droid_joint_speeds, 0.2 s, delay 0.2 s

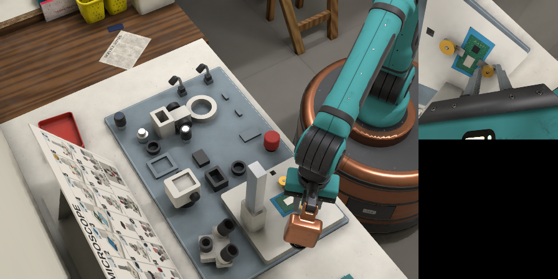R joints -27 9 102 0 68 -19, 657 309 54, 0 0 -100, -72 69 0, 33. Camera 1164 743 1183, -30 -51 -80, -85 53 -2

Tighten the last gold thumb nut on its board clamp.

[0.00, 0.00, 0.00, -0.01, 0.00, -1.67, 0.70]
